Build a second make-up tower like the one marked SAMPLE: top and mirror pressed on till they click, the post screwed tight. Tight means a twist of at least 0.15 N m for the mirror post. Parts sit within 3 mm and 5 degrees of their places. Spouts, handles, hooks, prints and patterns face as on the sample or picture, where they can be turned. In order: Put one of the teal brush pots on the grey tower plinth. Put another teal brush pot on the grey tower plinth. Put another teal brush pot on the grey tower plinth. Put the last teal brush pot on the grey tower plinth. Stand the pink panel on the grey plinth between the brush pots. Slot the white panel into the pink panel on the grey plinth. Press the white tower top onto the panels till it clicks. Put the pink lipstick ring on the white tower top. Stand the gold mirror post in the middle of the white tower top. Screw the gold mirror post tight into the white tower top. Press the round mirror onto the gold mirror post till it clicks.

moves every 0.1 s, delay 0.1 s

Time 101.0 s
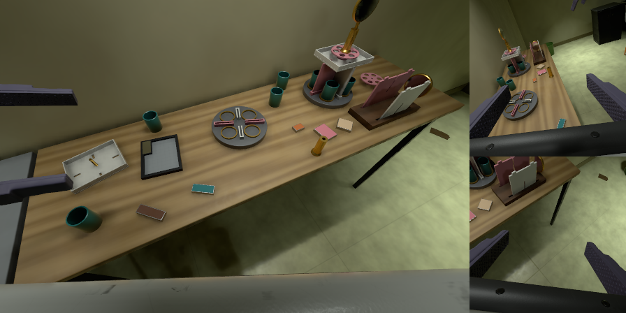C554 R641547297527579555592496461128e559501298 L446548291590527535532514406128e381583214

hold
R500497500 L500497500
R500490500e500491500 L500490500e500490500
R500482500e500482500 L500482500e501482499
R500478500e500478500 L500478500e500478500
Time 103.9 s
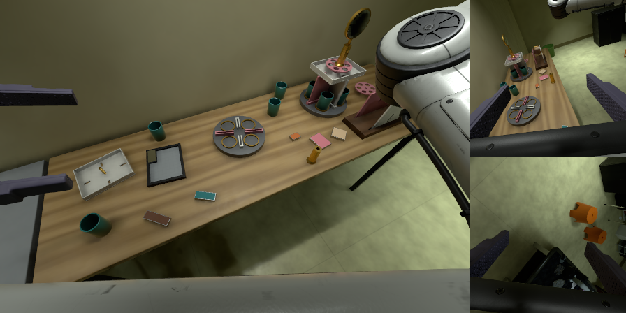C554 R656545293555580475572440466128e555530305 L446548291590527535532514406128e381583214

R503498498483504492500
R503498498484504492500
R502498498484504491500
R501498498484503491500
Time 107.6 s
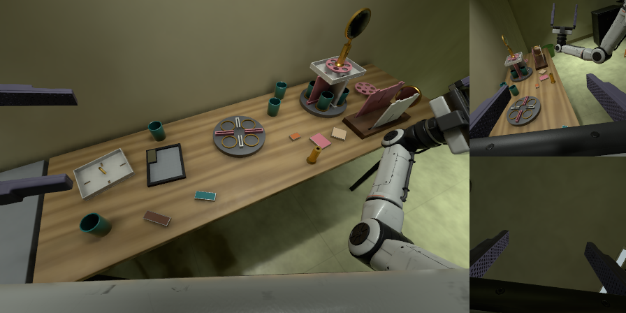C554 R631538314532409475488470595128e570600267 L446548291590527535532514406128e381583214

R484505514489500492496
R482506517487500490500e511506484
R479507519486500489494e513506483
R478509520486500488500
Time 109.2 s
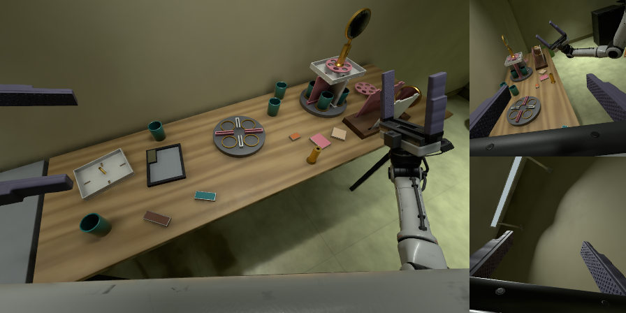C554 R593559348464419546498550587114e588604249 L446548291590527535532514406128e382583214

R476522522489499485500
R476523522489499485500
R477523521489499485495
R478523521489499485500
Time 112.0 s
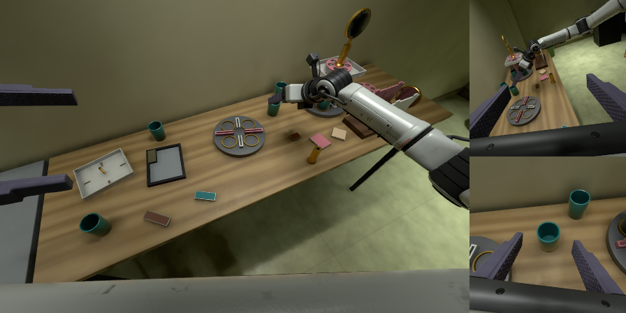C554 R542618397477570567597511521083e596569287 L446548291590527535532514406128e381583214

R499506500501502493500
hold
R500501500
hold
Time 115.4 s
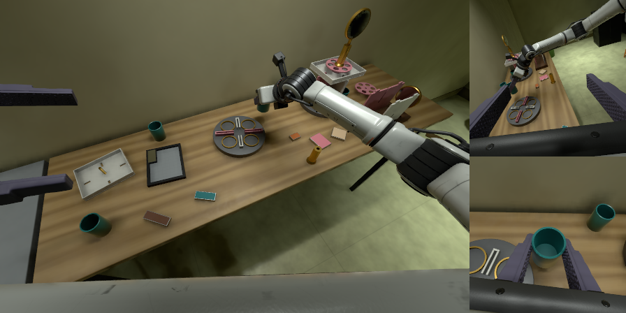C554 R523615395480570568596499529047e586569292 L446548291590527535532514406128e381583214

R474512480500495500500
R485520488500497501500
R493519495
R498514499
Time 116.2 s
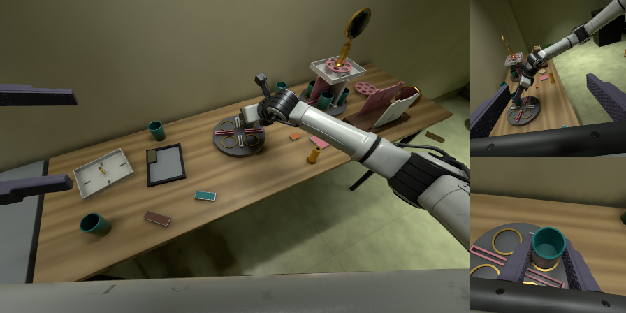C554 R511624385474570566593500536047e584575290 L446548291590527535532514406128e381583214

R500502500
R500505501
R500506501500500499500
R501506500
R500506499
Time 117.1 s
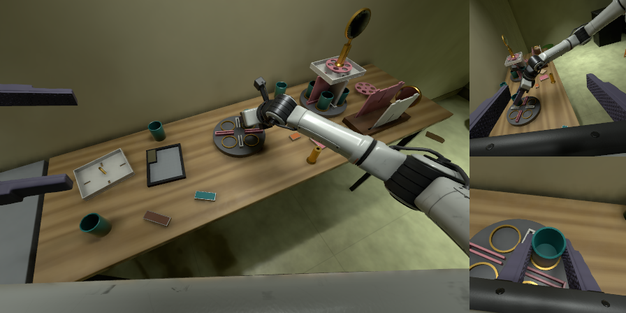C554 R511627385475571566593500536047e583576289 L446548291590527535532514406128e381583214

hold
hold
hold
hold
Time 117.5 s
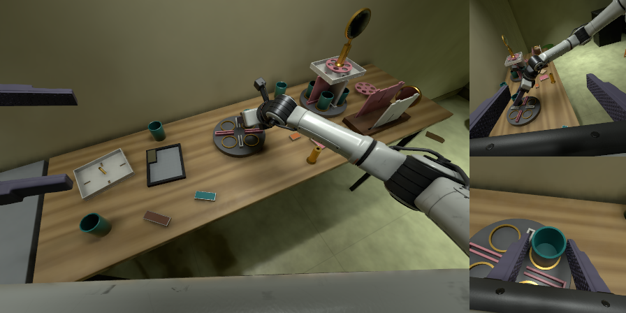C554 R511628385475571566593500536062e583576289 L446548291590527535532514406128e381583214

R500499500
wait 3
R502496496 L499504504499499501500
R503491492 L497510510499497502500
R506485485e517495497 L494518518498495503500
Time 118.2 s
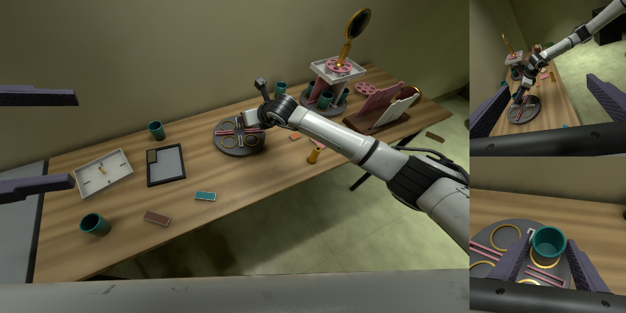C554 R512626384474570566593500536062e584576289 L446549292589528536533513407128e381583214

R510479479500499500500 L492525527497493504500
R515476474500495500500 L490531533496491505500
R521477471500491500500 L489534535496490506486
R526479469500488500500 L488535536495490506500
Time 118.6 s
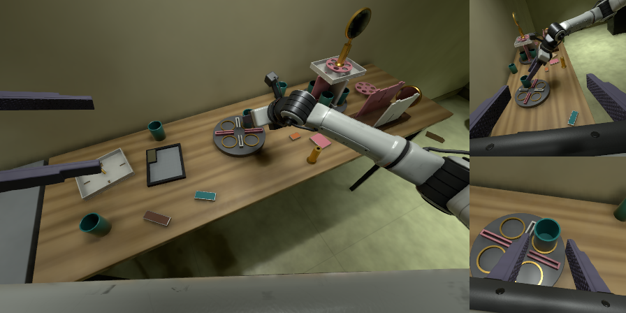C554 R517616374471570565591499541062e594573286 L442561304583535544543511410128e380582214

R528480469500485501500 L487536537495490506462
R529480469500484501500 L487536537495490506500
R530480468500484501500 L488536537495490505460
R530479468500484501500 L488535537494490505471
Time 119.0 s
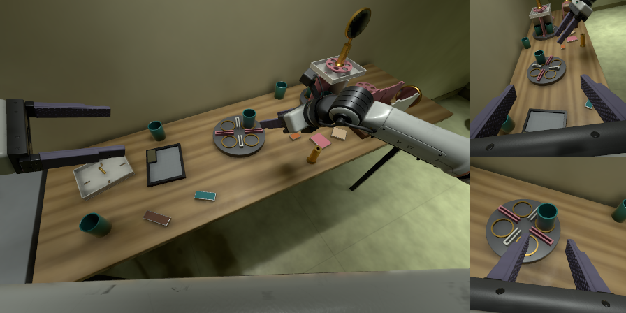C554 R530607361457569558580499560062e614565275 L436577320573546551554508416098e377578218

R529480469500484501500 L487535536494489505500e499498519
R527482471500485501500 L487535536494489505500
R524484474500487501500 L487536536494490505500
R517488482500490501500 L487536536494490505500
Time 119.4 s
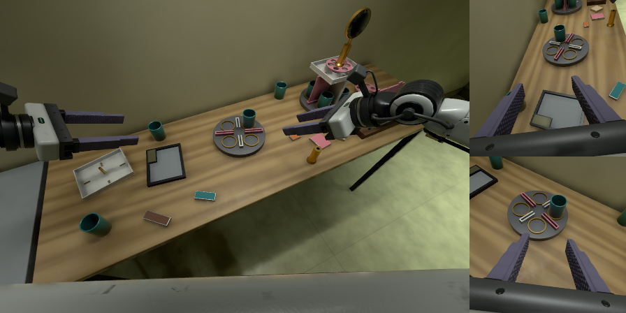C554 R542599348445569547565500576062e629553261 L431593336561556556565505424080e377577226

R510493489500494500500 L488535536494490504500
R505497495500497500500 L488535536494490503500
L488534536494490503500
L489532533494491504500
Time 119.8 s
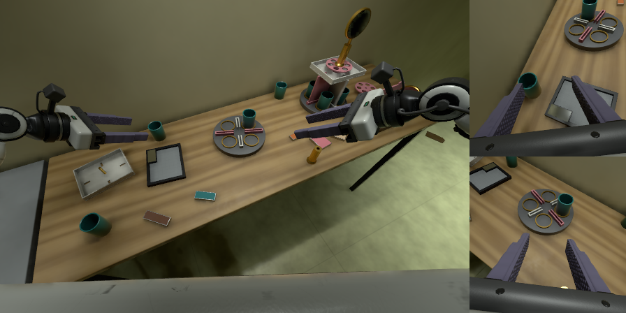C554 R546596343441568543559500581062e633549255 L425609352550564558575502434080e381580238

L490528528495492503500
L493519520496494502500
L496511513498496501500
L498505506
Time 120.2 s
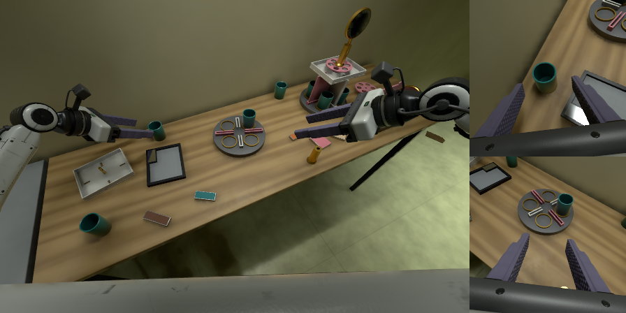C554 R546597343441568543559500581062e633549255 L422619362542570558581500442080e387583249

hold
hold
hold
L502504503
L505508507
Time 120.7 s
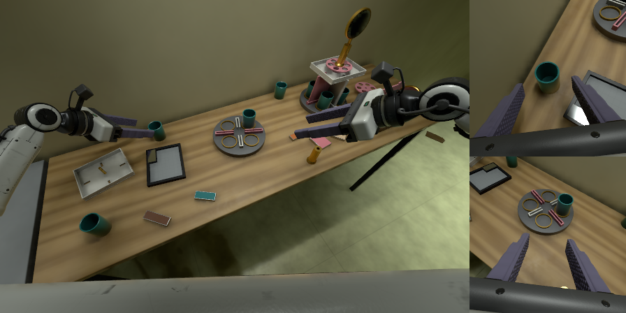C554 R546596343441568543559500581062e632549255 L421620363541570558582500443080e388583250

L509514513499500500500
L512519516
L513520516
L511518514500500500485
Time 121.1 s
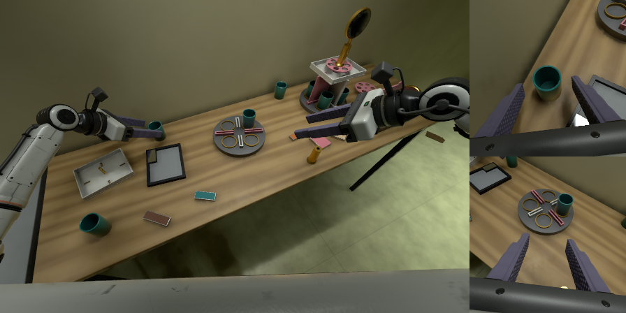C554 R546597343441568543559500581062e632549255 L426628369541571557582499442080e392585255

L507513511
L505509507
L502504504
hold
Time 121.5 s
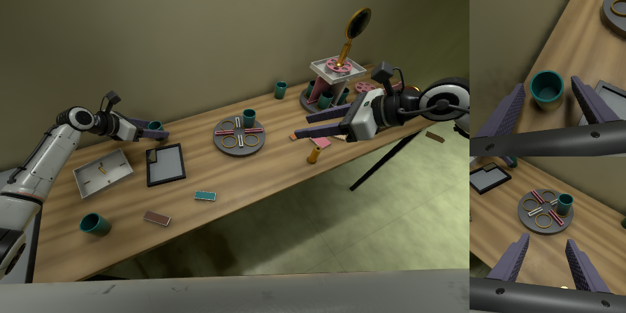C554 R546597343441568543559500581062e632549255 L429633373541571557582499442067e398586260

hold
L500499500500500500474
hold
L500500500
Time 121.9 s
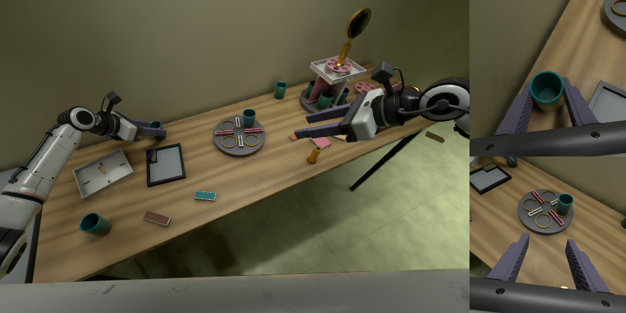C554 R546596343441568543559500581062e632549255 L429633374541571557582499442046e398586260

hold
hold
L500500500500500500490
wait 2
L500494500
L502487500
L511481502500501500500
L524478504500503500500
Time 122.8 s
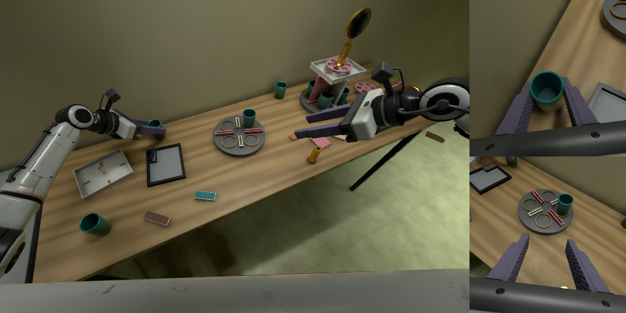C554 R546597343441568543559500581062e633549255 L429630374541571557582499442045e397586260

L537480505500504501500
L545483506500505500500
L550486506501506500500
L550488506501507500500e519496519
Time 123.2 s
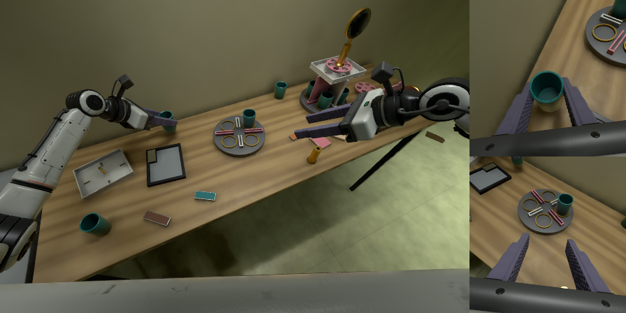C554 R546597343441568543559500581062e632549255 L444621376544571555578500438045e402585266

L550490507500508499500
L550491508500508499500
L551493506500508500500
L551495505500507500500
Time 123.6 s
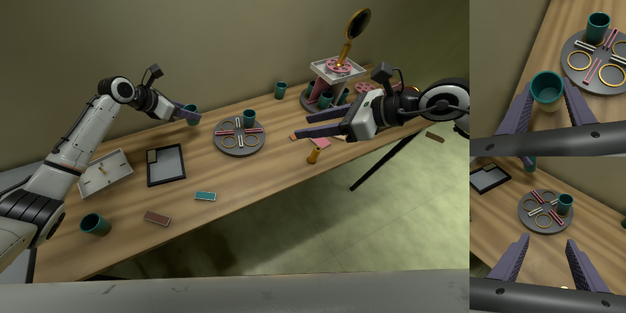C554 R546597343441568543559500581062e632549255 L466617379550571550571500429045e412583275

L550498505500507500500
L548501504500507500500
L537509503500506500500
L524517501500504500500
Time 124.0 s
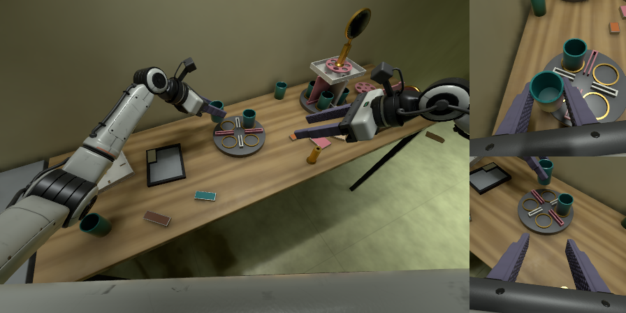C554 R546597343441568543559500581062e632549255 L488616382555571543562499422045e425580283

L511517501
L503514500
L500508500
hold
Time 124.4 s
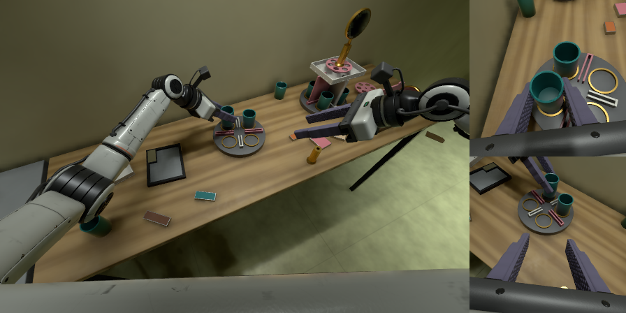C554 R546597343441568543559500581062e632549255 L495623382557571541559499419045e431580284

hold
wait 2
L500502500
L499505500
L500507499
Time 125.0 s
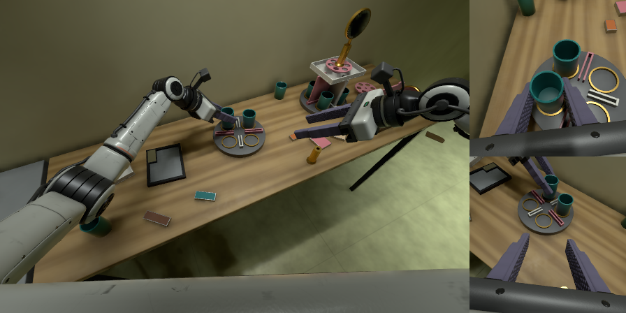C554 R546597343441568543559500581062e632549255 L495624382557571541559500419045e431580284

L500507499e498500500
L500506500
L499504500
L500502500
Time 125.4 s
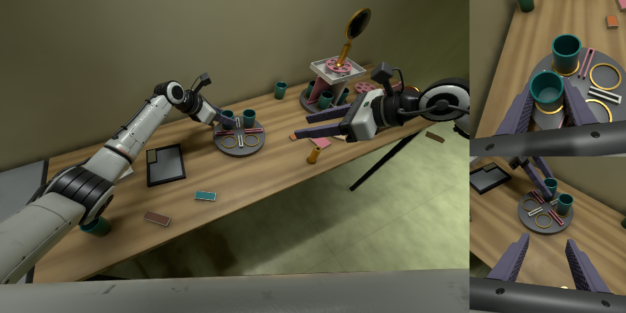C554 R546597343441568543559500581062e632549255 L495627382557571541559500419045e431581284

hold
hold
L500501500500500500516
hold
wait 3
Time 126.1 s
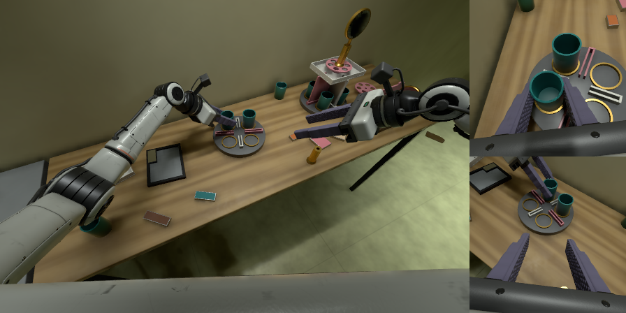C554 R546597343441568543559500581062e632549255 L495627382557571542559499419045e431581283

hold
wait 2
L497496498
L493491495
L487485492
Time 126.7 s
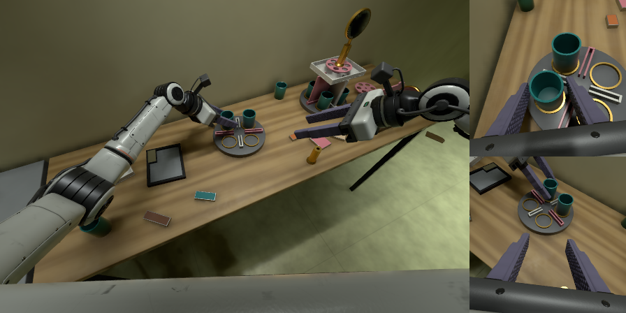C554 R546597343441568543559500581062e632549255 L495627382557571541559499419061e430581283

L483480487
L480477480
L479477474500501499500
L480478469501501498500
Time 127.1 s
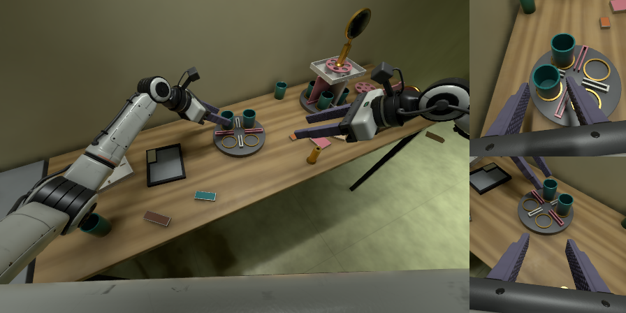C554 R546597343441568543559500581062e632549255 L488619376557571542560500420061e421584279

L481481465501501498500
L483483467501502499500e470504478
L485485471
L489490480500501499500
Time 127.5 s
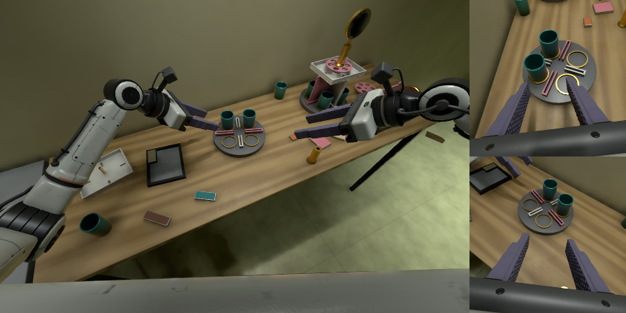C554 R546597343441568543559500581062e632549255 L479610361559569543558501419061e408587269

L494494488
L498498494
L500499499
hold
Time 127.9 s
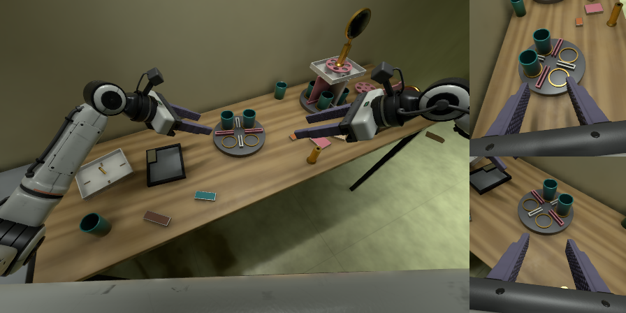C554 R546597343441568543559500581062e633549255 L476607355559568542558500418061e403587264

hold
hold
B500500495
B500500487
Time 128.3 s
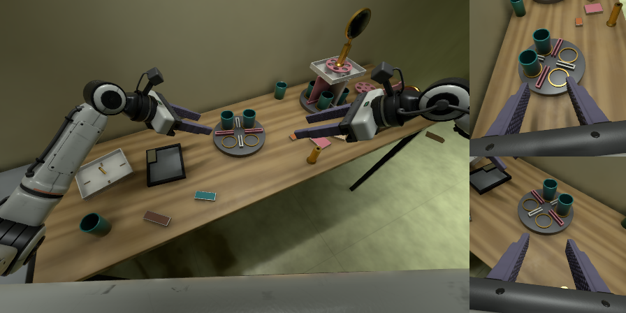C554 R546597343441568543559500581062e632549255 L476607355560568542558500418061e403587264

B500500478
B500500470
B500500462
R501500500 L501500500 B500500454
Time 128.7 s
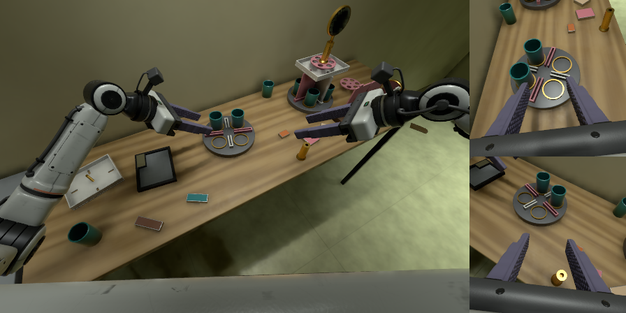C554 R546597343441568543559500581062e632549257 L476607355560568542558500418061e402587263

B500500446
B500500440
B500500435
B500500430
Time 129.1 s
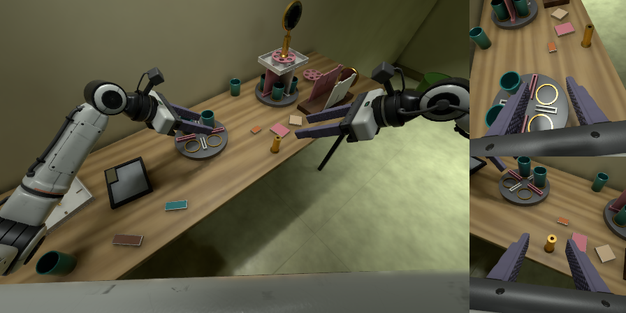C554 R547597343441568543559500581062e631549258 L476607355560568542558500418061e402587262

R501500499 L501500500 B500500426
B500500423
B500500421
B500500420
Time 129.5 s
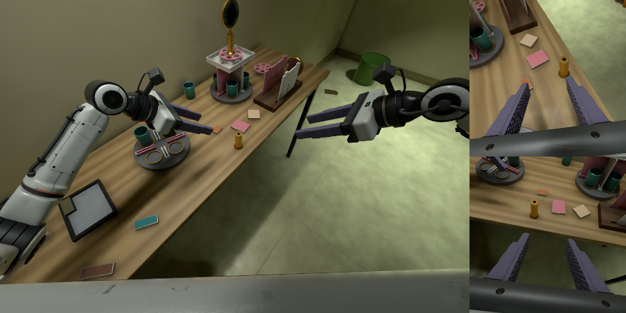C554 R547597343441568543559500581062e631548258 L476607355560569542558500418061e402587262

B500500421
B500500422
B500500423
B500500426
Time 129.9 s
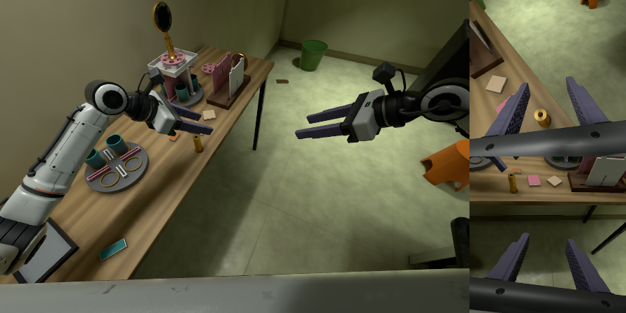C554 R547597343441568543559500581062e631548258 L476607355559569542558500418061e402587262

B500500431
B500500436
R499500500 B500500441
B500500448
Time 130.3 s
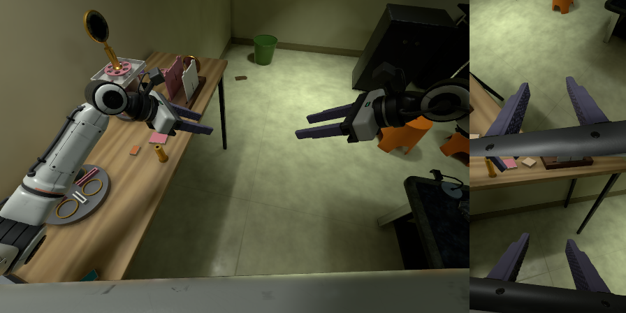C554 R547597343441568543559500581062e632548257 L476607355559569542558500418061e402587262

L499500500 B500500455
R499500501 B500500463
B500500471
L499500500 B500500480
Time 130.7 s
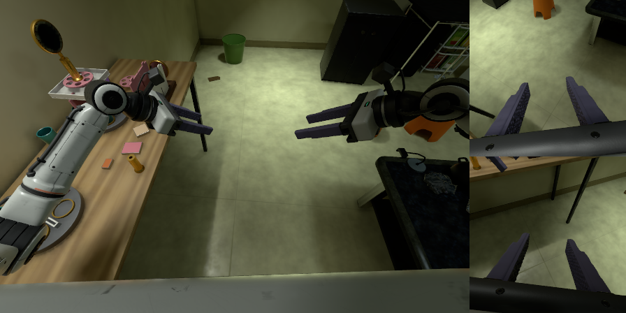C554 R547597343441568543559500581062e632549256 L476607355559569542558500418061e403587264

B500500489
R499500500 L498499500 B502500496
B510500500
R499500501 L500501500 B523500501
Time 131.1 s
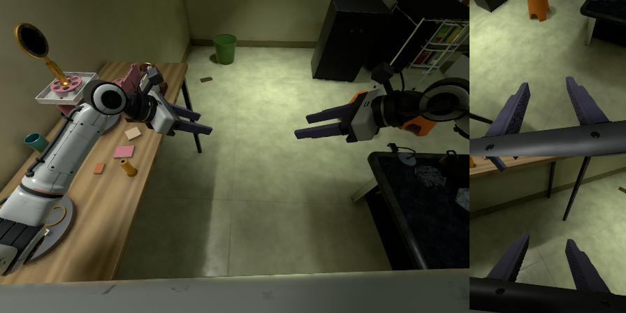C554 R546597343441568543559500581062e633549255 L476606355559568542558500418061e403587264

B537500500
L500502502 B548500499
B556500499
B559500500
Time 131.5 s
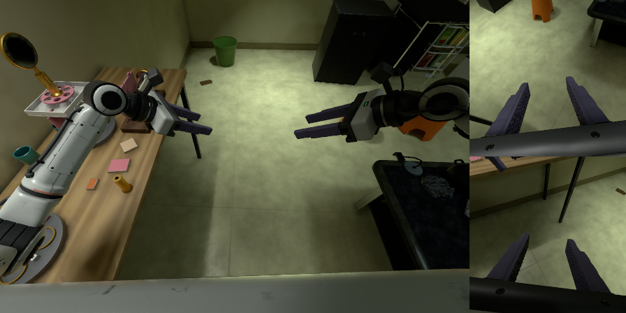C554 R546596343441568543559500581062e633549252 L476607355559568542558500418061e403587261

B559500500
B556500500
B551500500
B541500500
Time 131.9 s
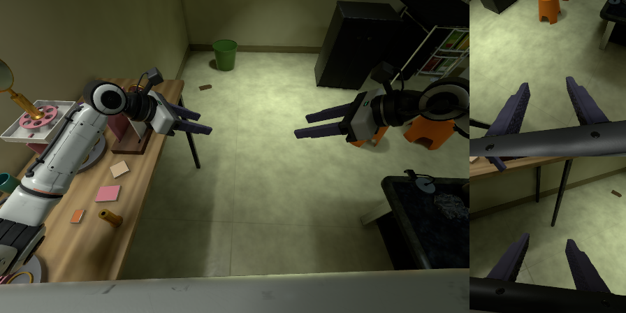C554 R546597343441568543559500581062e632549252 L476607355559569542558500418061e403587261

B529500499
B516500499
B505500501
B499500506
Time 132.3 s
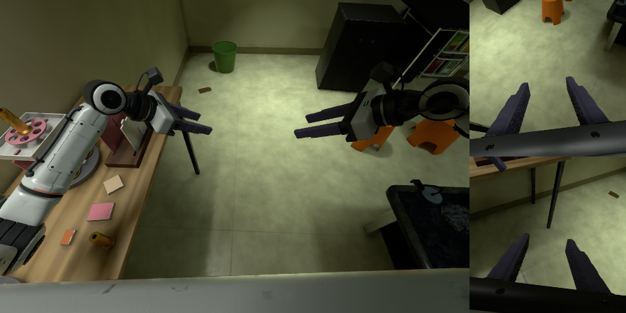C554 R546597343441568543559500581062e632549255 L476607355560569542558500418061e403587264

B498500513
B500500520
B501500527
B501500533
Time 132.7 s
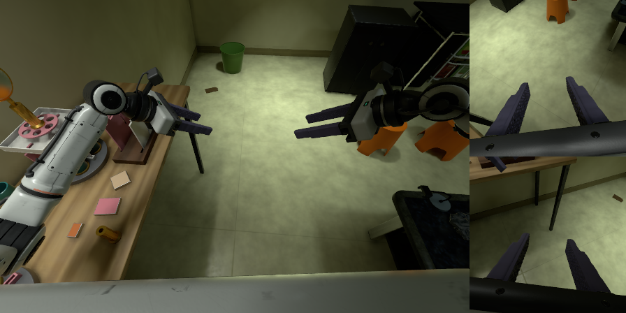C554 R546597343441568543559500581062e633549254 L476607355559568542558500418061e404587265

R499500500 L499500500 B500500539
B500500545
L499500500 B500500551
B500500557
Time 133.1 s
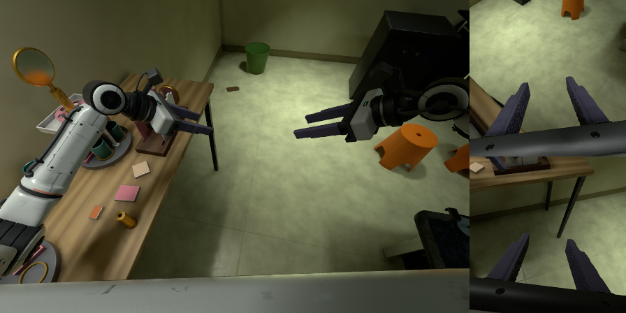C554 R546597343441568543559500581062e633549253 L476607355559568542558500418061e404587266

B500500562
R499500500 B500500566
B500500569
L499500500 B500500573
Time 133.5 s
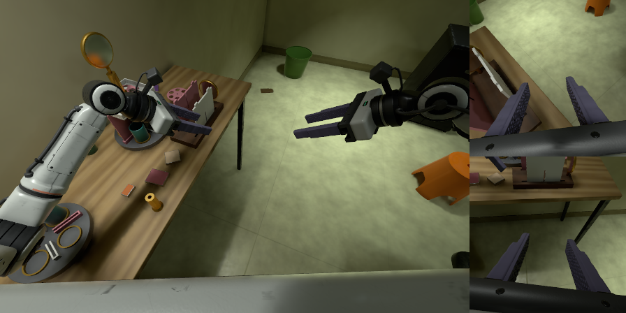C554 R546597344441568543559500581062e633549252 L475607355560568542558500418061e404587267

B500500576
B500500578
B500500580
B500500582
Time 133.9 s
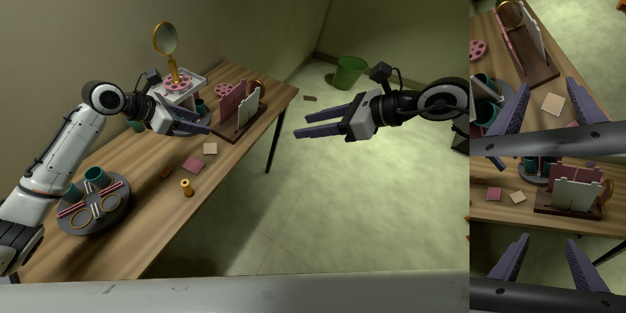C554 R546597344441568543559500581062e633549251 L475606355560568542558500418061e404587267

B500500582
B500500582
R500499500 B500500581
B500500580
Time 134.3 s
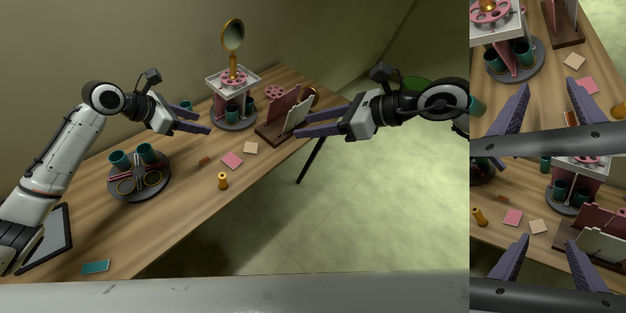C554 R546597343441568543559500581062e633549251 L475606355560568542558500418061e404587267

B500500578
B500500576
B500500574
B500500570
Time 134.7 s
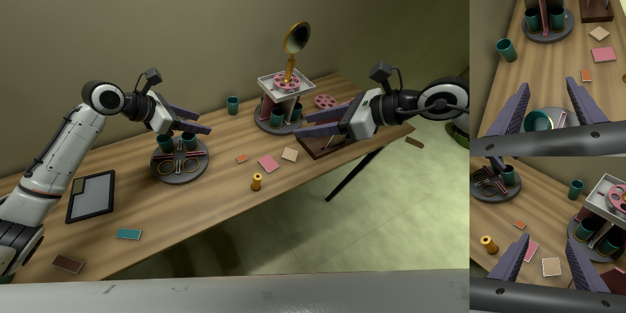C554 R546596344441568543559500581062e633549252 L475606355560568542558500418061e404587267

B500500566
B500500561
L501500500 B500500556
B500500551
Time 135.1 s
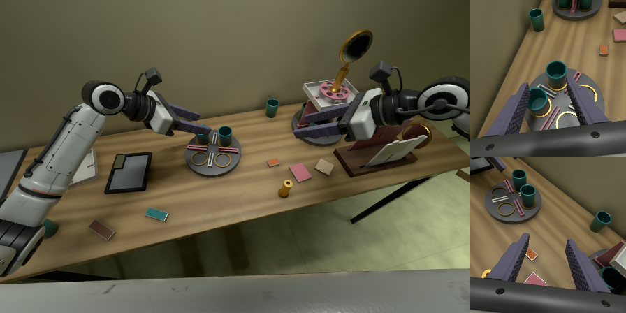C554 R546596344441568543559500581062e633549253 L475606355560568542558500418061e404587266

R501500500 B500500546
B500500540
B500500533
R501500499 L501500500 B500500526
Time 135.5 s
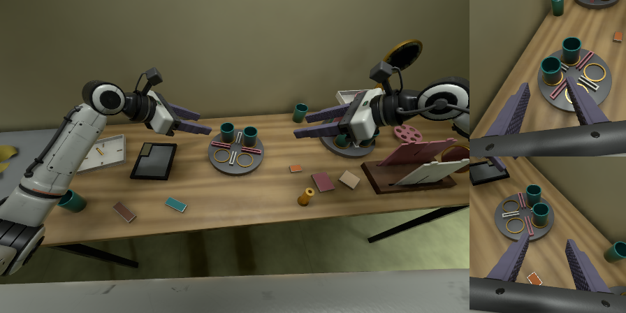C554 R546597344441568543559500581062e633549254 L476607355560568542558500418061e404587265

B500500520
B500500513
R501500500 L501500500 B500500506
hold
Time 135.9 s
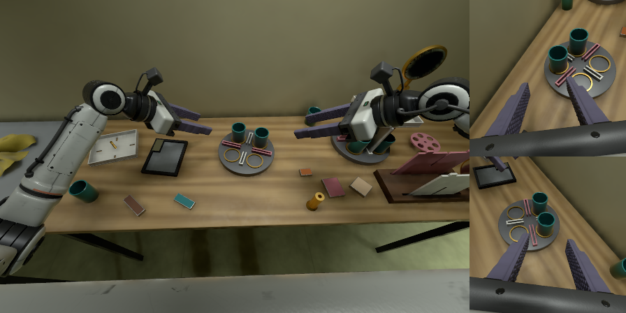C554 R546597343441568543559500581062e633549255 L476607355560568542558500418061e403587264

hold
hold
hold
L495498497
L489496493
